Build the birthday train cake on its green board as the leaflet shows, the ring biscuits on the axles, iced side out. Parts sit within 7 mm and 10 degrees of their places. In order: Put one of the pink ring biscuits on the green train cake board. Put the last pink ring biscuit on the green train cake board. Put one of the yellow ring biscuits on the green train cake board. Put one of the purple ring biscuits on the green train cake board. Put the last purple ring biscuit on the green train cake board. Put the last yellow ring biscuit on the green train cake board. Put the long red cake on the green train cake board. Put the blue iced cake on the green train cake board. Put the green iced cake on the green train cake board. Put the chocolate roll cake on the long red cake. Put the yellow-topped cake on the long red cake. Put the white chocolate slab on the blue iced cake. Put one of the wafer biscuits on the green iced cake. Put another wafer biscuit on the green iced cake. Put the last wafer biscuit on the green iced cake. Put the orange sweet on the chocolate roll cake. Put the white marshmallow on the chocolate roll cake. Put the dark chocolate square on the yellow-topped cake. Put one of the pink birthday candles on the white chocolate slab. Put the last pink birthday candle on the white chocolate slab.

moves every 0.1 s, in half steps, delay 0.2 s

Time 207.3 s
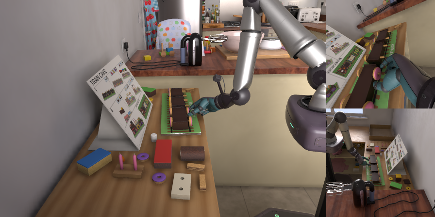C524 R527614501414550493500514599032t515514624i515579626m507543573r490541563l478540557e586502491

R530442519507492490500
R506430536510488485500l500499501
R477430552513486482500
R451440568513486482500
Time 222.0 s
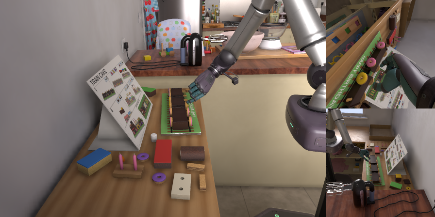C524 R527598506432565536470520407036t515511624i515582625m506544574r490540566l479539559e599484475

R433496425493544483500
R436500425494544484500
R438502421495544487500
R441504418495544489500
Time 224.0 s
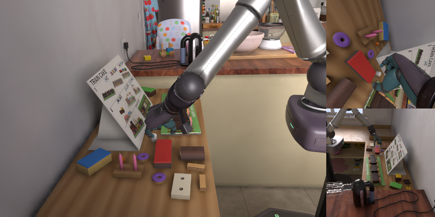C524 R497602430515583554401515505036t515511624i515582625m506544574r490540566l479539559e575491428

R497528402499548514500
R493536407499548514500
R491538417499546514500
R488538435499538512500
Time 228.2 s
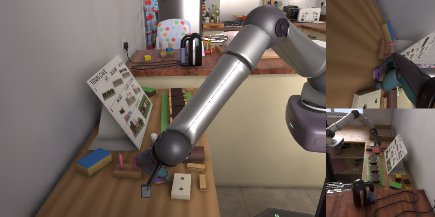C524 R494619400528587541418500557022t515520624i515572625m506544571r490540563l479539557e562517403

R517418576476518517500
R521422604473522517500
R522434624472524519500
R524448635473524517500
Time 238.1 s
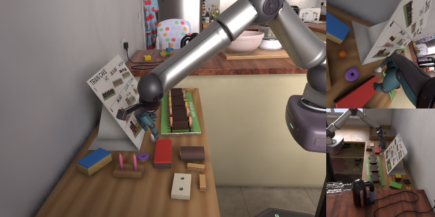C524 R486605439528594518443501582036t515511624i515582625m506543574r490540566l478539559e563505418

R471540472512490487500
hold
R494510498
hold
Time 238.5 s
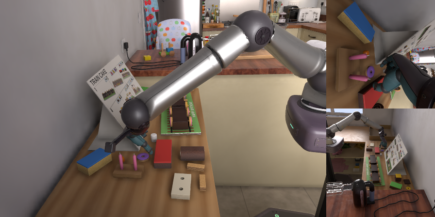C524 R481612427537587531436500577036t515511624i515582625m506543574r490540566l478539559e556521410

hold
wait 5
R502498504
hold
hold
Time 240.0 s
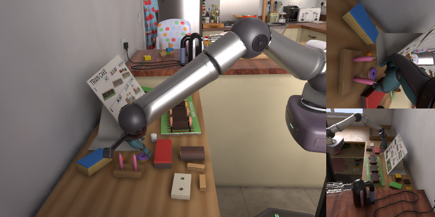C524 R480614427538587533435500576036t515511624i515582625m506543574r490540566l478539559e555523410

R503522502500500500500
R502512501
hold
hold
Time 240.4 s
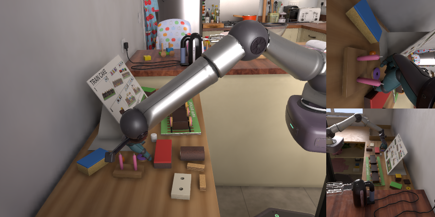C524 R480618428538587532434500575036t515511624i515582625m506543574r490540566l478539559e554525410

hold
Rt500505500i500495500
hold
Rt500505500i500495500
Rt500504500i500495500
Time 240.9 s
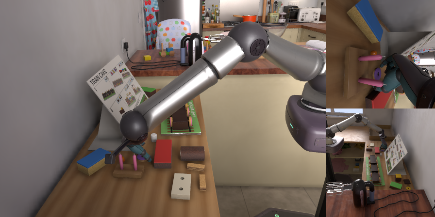C524 R480619428538587532434500575033t515514624i515580625m506543574r490540566l478539559e554526410

Rt500503500i500495500
Rt500503500i500495500
Rt500503500i500495500
Rt500504500i500495500
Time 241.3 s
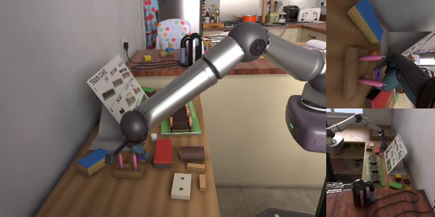C524 R480619428538587532434500575025t515519624i515573625m506543574r490540566l478539559e554525410

Rt500501500i500498499
Rt500503500i500496499m500500498r500500498l501500499
Rm500500497r500500497l501500497
Rt501505500i501495500m500500497
R506482502499502504500m500500497r500500497
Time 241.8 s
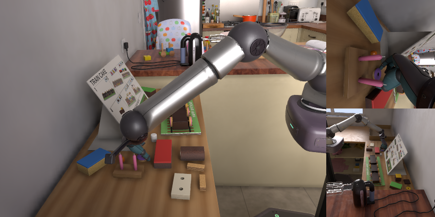C524 R480619428538587532434500575023t515519624i515571625m506543573r490540565l479539559e554525410

R512454504496504509500m500500497l500501498e516456512
R519428518491510516500i500496499r499501498
R527414544486514522500t500504499
R537420576483518527500
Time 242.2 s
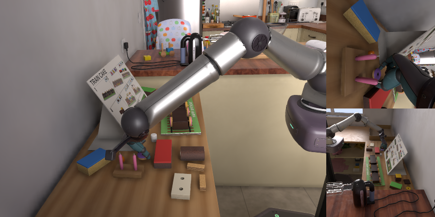C524 R480615428535588531435499576022t515520625i516571626m506543569r490540562l479540555e555523410

R541434604480520528500
R543450622480520528500
R542464631479520526500
R542472634481518526500
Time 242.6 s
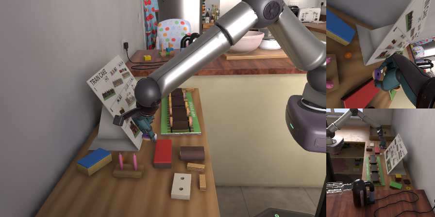C524 R485603440524595519444498583021t515520624i515570625m506543569r490541561l479540555e563506417

R544476635481518526500
R545478636483518527500
R548482635482518529500
R550484637482518529500
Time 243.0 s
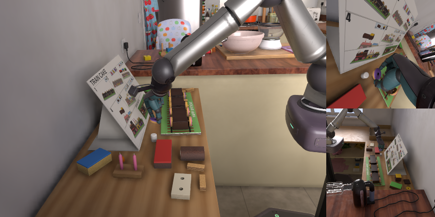C524 R492599461511599507453499588021t515521624i515570625m506543569r490541561l479540555e571494427

R552488633482516529500e538466564
R555490633483516530500
R559492631483516530500
R562494630485518531500
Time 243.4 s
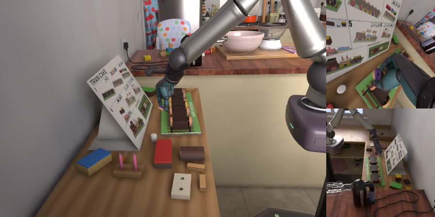C524 R499597483495600496462501592021t515521624i515570625m506543569r490541561l479540555e578488437

R564494630485518531500
R567498627487520532500
R571500625489520532500
R573502621491520533500
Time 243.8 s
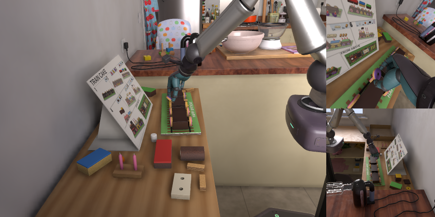C524 R508596504476597489471504595021t515521624i515570625m506543569r490541561l479540555e583484447

R574506620491520533500
R575508618490520535500
R574512617492520536500e525516589
R571516617492520539500e520524593
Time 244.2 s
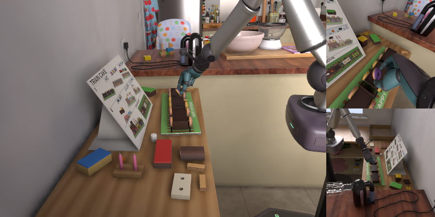C524 R519596524457590487481505598021t515521624i515570625m506543569r490541561l479540555e587484458

R566524617492520539500e512536597
R561536618491520540500e509550607
R552546616490518542500e508566616
R538558611489518543500e506582618
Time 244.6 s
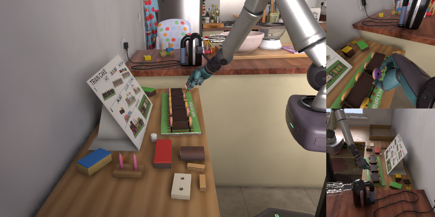C524 R529598541440579489490506599021t515521624i515570625m506543569r490541561l479540555e591487473

R521564601489516543500e503594616
R505562582492514539500e500592599
R494550560494510533500e498580575
R492534539496506522500e496556546
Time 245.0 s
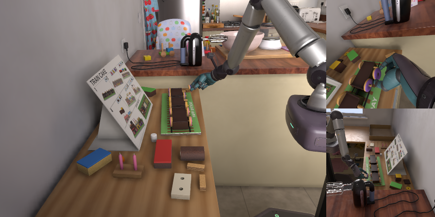C524 R535608561420560492498512599021t515521624i515570625m506543569r490541561l479540555e593499493

R494518518
R498506506499502504500
hold
hold
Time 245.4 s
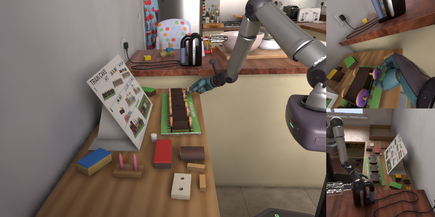C524 R534613568413549493500514599021t515521624i515570625m506543569r490541561l479540555e593510503

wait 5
R501498496
hold
hold
hold
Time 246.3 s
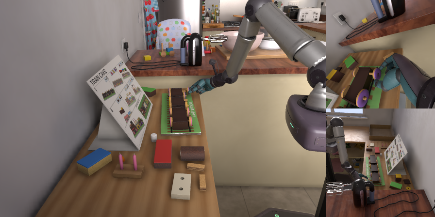C524 R534614568413549494501514599021t515521624i515570625m506543569r490541561l479540555e592510503

Rt499504500
hold
hold
R494498498500498500500
R488498499500494500500
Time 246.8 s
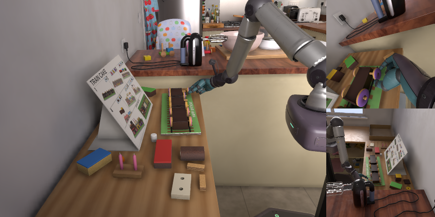C524 R534614568413549494501514599021t514521624i515570625m506543569r490541561l479540555e592510503

R484498498
R484498498
R484498498t501504499i500496500
R482498497
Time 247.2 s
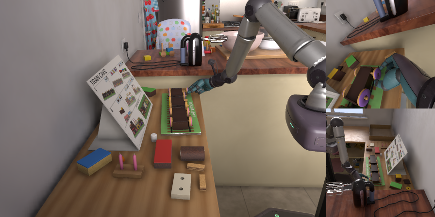C524 R532614568414549492498514599021t514521625i515570625m506543569r490541561l479540555e592511503

R482498497
R484498498
R488498499
hold
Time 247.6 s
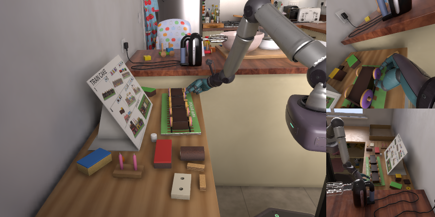C524 R529614568414550491498514599020t515522624i515570626m506543568r490541561l479540555e591511503

hold
hold
hold
hold
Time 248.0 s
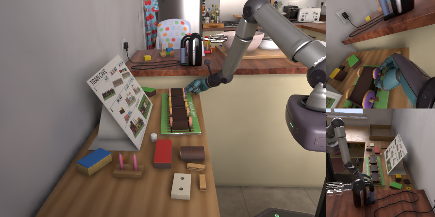C524 R527614568414549491498514599020t515522624i515570626m506543568r490541561l479540555e590512503

hold
Rt500502500i500498500
Rt499500500i500501500
Rt500498500i500502500
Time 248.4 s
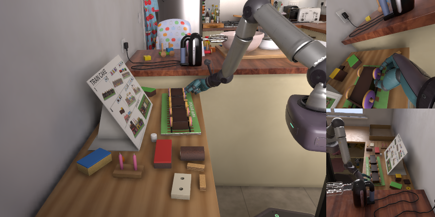C524 R527614568414550491498514599020t515522624i515570626m506543568r490541561l479540555e590512503

R504496498t500496500i500504500
R518490498t500492500i500508500m500500501r500500501l500500501
R534484497t500495500m500500503r500500502l500500502
R533486499t500498500i500504499m500500504
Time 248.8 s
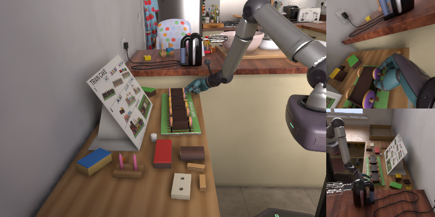C524 R527614568414550491498514599023t514520624i515572626m506543568r490541561l479540555e590511503

R521490498m500500504r500500502l500500502
Rr500500502
Rr500500502
Rm500500501r500500502l500500501
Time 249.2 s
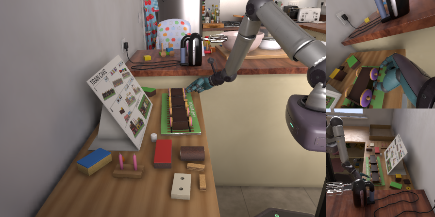C524 R532612568414550491498514599031t514515624i515579625m506543572r490541563l478540557e593509502

Ri500499500
hold
Rl501499501
R501494498
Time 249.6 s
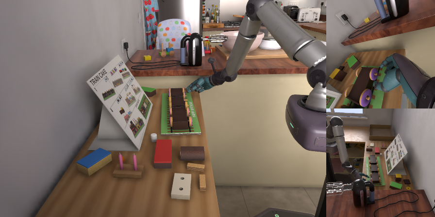C524 R532612568414550491498514599031t514515624i515579625m506543574r490541565l478540558e593509502

R496466495502502501500
R488432489503504500500
R464408474
R443406459
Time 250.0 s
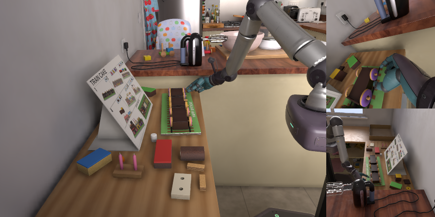C524 R532611568414549492498514599031t514515624i515578625m506543574r490541566l479539559e593508502

R422414444
R412424434
R408428429
R409428427e475464425
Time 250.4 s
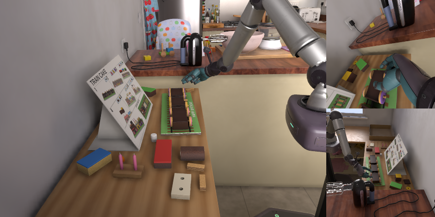C524 R526598564414550493500513599031t514515624i515578625m506543574r490541566l479539559e593498492

R410428426500498500500e478468428
R412428427e481472430
R417432431499498502500e484476437
R425440436497498500500e486480443
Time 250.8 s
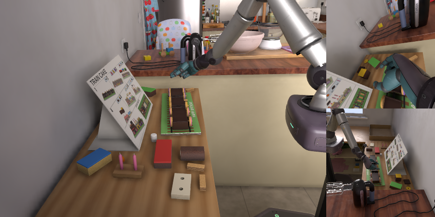C524 R509585551414550493500513599031t514515624i515578625m506543574r490541566l479539559e589492480

R443452449
R459464461
R476478478
hold
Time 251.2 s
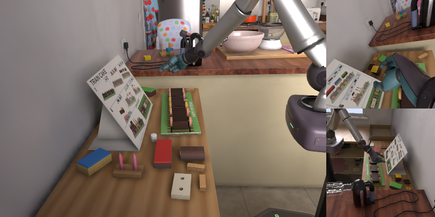C524 R497575542414550492499514599031t514515624i515578625m506543574r490541566l479539559e587488471

hold
R501498498
hold
hold
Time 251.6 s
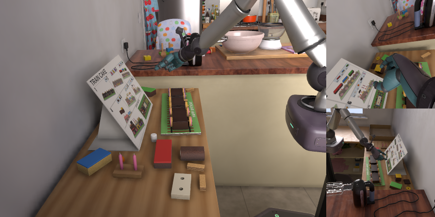C524 R492572538414550492498514599031t514515624i515578625m506543574r490541566l479539559e586487468

B501498500
B505492500
B510481500
B516470500
B522461499
B526454499
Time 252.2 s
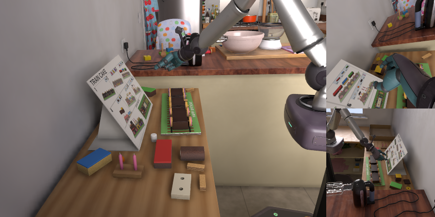C524 R491572541414550492498514599031t514515624i515578625m506543574r490541566l479539559e585487472

B529448499
B531444500
B533442500
B533442500
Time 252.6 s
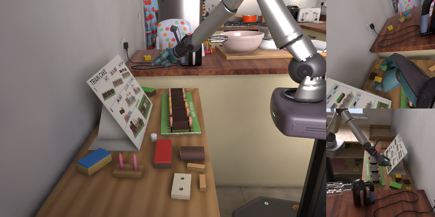C524 R487572560414550492499514599031t514515624i515578625m506543574r490541566l479539559e580488493

B531444499
B528448499
B525454499
B521462500
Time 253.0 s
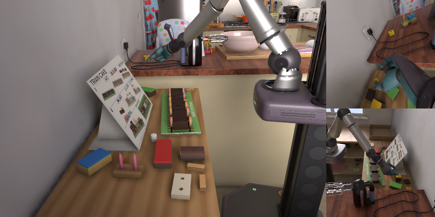C524 R479572591414550492499514599031t514515624i515578625m506543574r490541566l479539559e573487520

B517471500
B511481500
B505491500
hold
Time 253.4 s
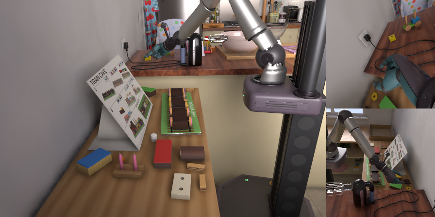C524 R475572610414550492499514599031t514515624i515578625m506543574r490541566l479539559e569487539

hold
R501498498
hold
hold
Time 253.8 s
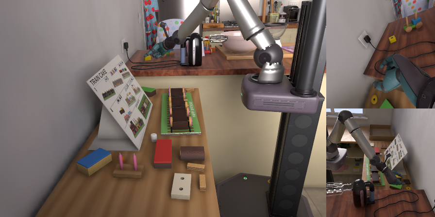C524 R474572612414550492499514599030t514515624i515578625m506543574r490541566l479539559e568487541

hold
hold
R478518479504490491500t501492500i500508500
R454540457510480480500
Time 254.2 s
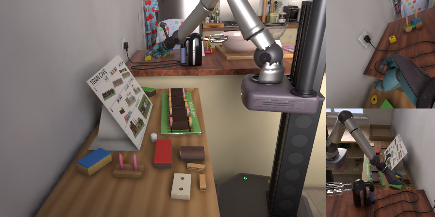C524 R474572612414550492499514599030t514515624i515578625m506543574r490541566l479539559e568487542

R432560437513472472500
R427568430515468469500
R426574428516468467500t500499500
R427580430519466467500
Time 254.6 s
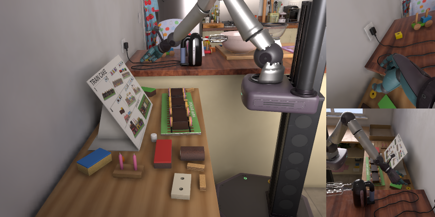C524 R467579605421559485489510599042t515508624i515586625m506543574r490541566l479539559e564490542

R426592435519466467500
R430600447519468467500
R440606464518472471500
R451604482517474473500
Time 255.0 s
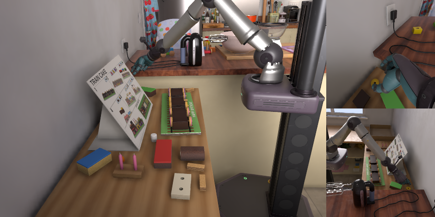C524 R455594594438575478472504596043t515507624i515586625m506543574r490541566l479539559e555497542

R470586498514480481500
R484562508509486487500
R496534509
hold
